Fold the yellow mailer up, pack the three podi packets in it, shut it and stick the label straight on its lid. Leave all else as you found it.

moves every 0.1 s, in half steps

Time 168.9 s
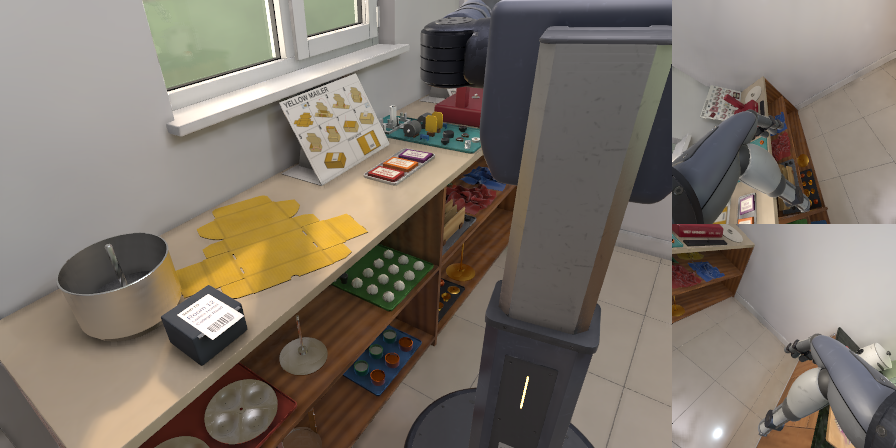C531 R728554460500600500548500588096t515488623i521606624m504606625r487607622l472604602e709502358 L669554541500600500452500412096t515512623i521394624m504394625r487393622l472396602e582535528

B500500553
R499500502 L497500501 B500500558
B500500562
B500500567
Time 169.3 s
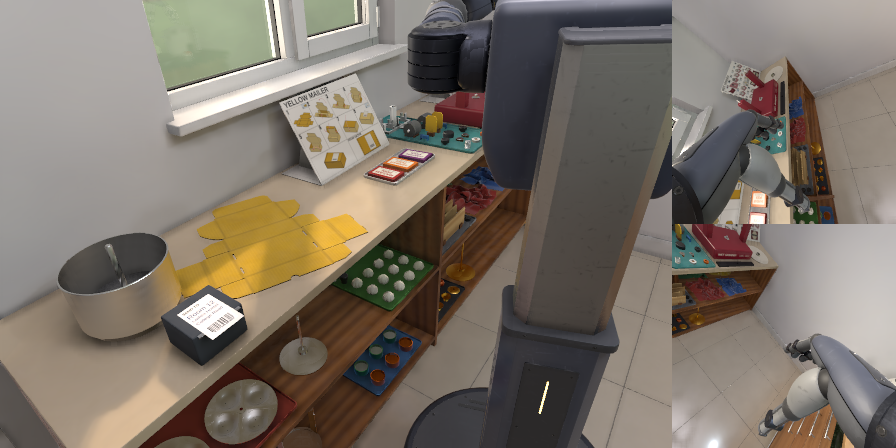C531 R715554486500600500529500596096t515488623i521606624m504606625r487607622l472604602e716502380 L642554554500600500471500404096t515512623i521394624m504394625r487393622l472396602e562535524

B500500571
B500500575
R497498501 B500500577
B500500580
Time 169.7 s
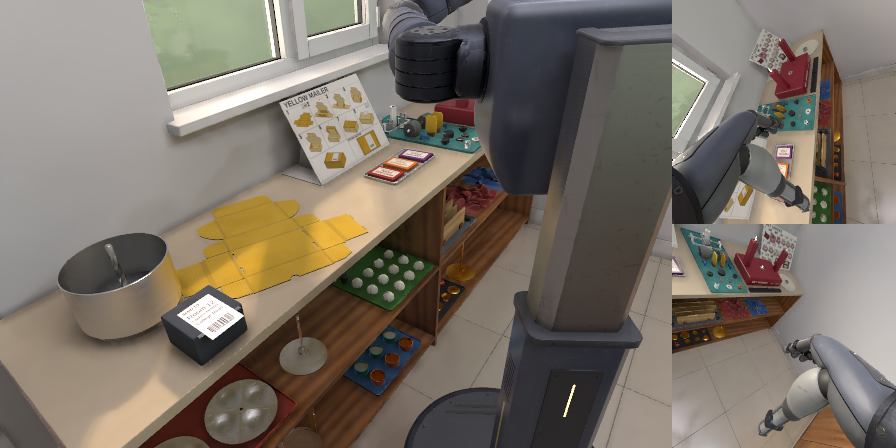C531 R697554510500600500509500600096t515488623i521606624m504606625r487607622l472604602e720502409 L612554561500600500490500400096t515512623i521394624m504394625r487393622l472396602e536536515

R498500499 L497500501 B500500582
B500500583
B500500583
L499498497 B500500584
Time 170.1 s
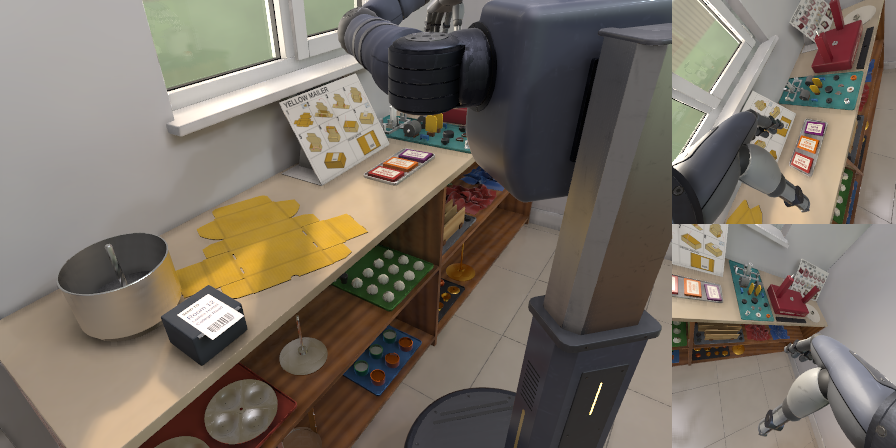C531 R669554534500600500484500599096t515488623i521606624m504606625r487607622l472604602e716502442 L573555562500600500516500401096t515512623i521394624m504394625r487393622l472396602e512536498

B500500583
B500500582
B500500580
B500500578
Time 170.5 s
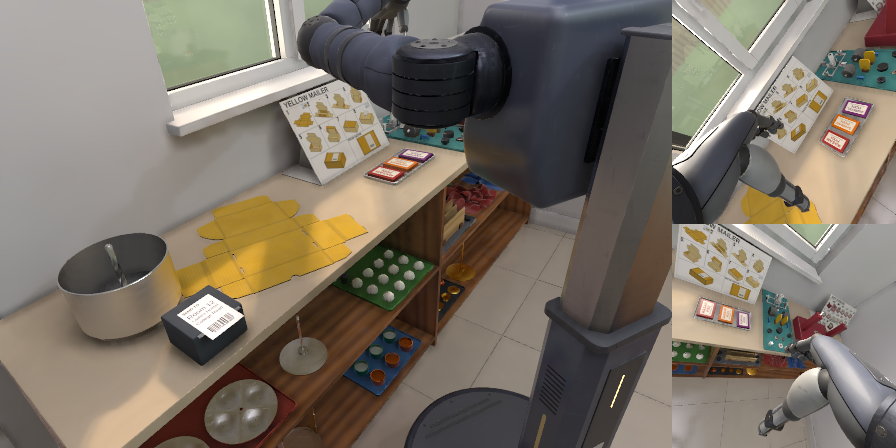C531 R631554550500600500457500590096t515488623i521606624m504606625r487607622l472604602e704502472 L531554551500600500543500410096t515512623i521394624m504394625r487393622l472396602e492536476

B500500575
B500500571
B500500567
B500500563
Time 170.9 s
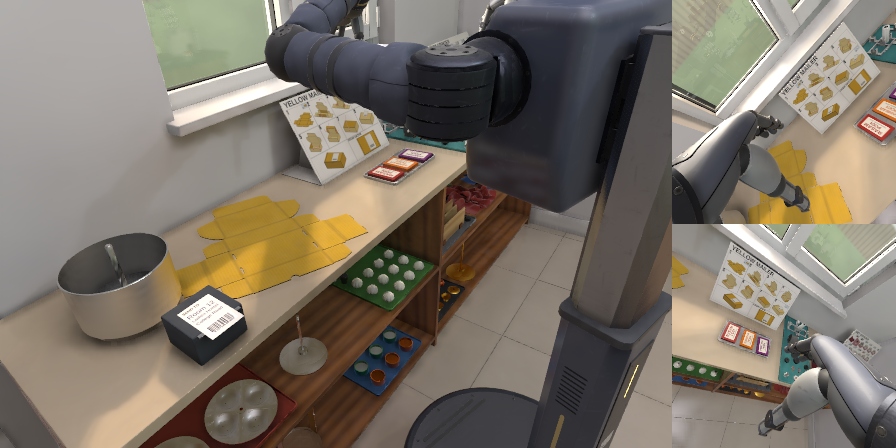C531 R604554556500600500441500581096t515488623i521606624m504606625r487607622l472604602e688502495 L505554537500600500559500419096t515512623i521394624m504394625r487393622l472396602e480536453

L503500499 B500500558
B500500552
B500500546
R503500499 B500500540
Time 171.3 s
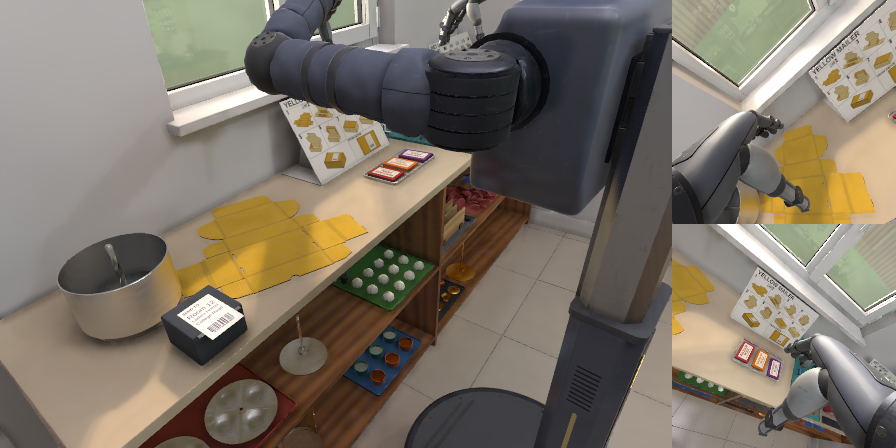C531 R577554555500600500427500569096t515488623i521606624m504606625r487607622l472604602e672502510 L484554520500600500572500431096t515512623i521394624m504394625r487393622l472396602e475536434

L502498501 B500500534
B500500528
R502500501 L502500501 B500500521
L502500501 B500500514
